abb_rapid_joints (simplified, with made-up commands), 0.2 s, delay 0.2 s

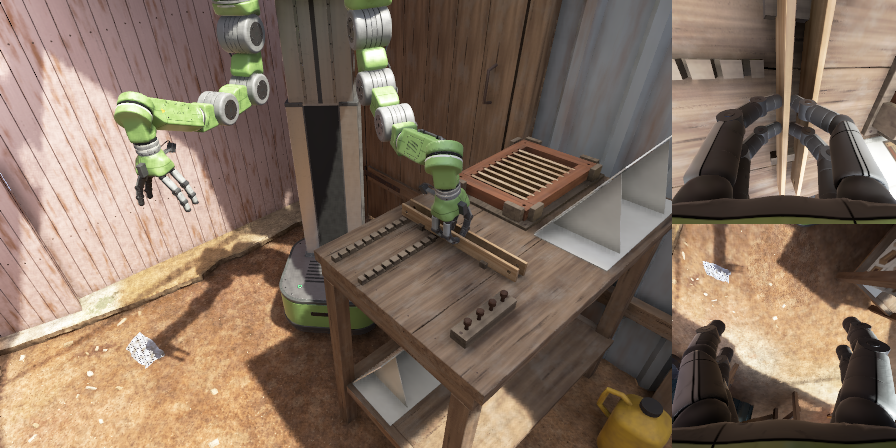R joints 15 5 72 39 113 156 16, 542 -321 140, 0 0 -100, 15 99 0, 126, tips 18 -74 147, 18 74 147, -18 74 147, -18 -74 147. L joints 23 19 41 43 112 139 55, 519 445 42, -19 18 -96, -69 68 26, 4, tips 18 11 147, 18 -9 146, -18 -9 146, -18 11 146. Torso joints 696. Base. Camera 1407 314 722, -79 -16 -59, -15 99 -7
T_ROB_R: MoveAbsJ [15.0,4.7,72.5,38.7,112.7,156.2,16.5], v10, fine, tool0;
T_ROB_R: g_MoveTo 126.1;
T_ROB_R: Set_thumb [18.4,-73.8,146.7];
T_ROB_R: Set_index [18.4,73.7,146.7];
T_ROB_R: Set_middle [-18.4,73.7,146.7];
T_ROB_R: Set_ring [-18.4,-73.7,146.7];
T_ROB_L: MoveAbsJ [22.6,19.1,41.2,42.9,111.7,139.4,55.2], v10, fine, tool0;
T_ROB_L: g_MoveTo 3.5;
T_ROB_L: Set_thumb [18.4,10.8,146.5];
T_ROB_L: Set_index [18.4,-8.8,146.2];
T_ROB_L: Set_middle [-18.4,-8.9,146.3];
T_ROB_L: Set_ring [-18.4,10.8,146.3];
Set_torso [695.7];
Set_base [0.0,0.0,0.0];

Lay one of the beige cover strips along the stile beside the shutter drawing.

T_ROB_R: MoveAbsJ [15.0,4.5,72.7,38.7,112.7,156.3,16.4], v10, fine, tool0;
T_ROB_L: MoveAbsJ [22.7,18.6,44.5,41.8,109.3,142.4,52.4], v80, fine, tool0;
T_ROB_L: g_MoveTo 0.0;
T_ROB_L: Set_thumb [18.4,-18.2,128.5];
T_ROB_L: Set_index [18.4,29.2,119.2];
T_ROB_L: Set_middle [-18.4,30.1,119.3];
T_ROB_L: Set_ring [-18.4,-28.2,119.3];
Set_base [0.2,0.1,0.0];
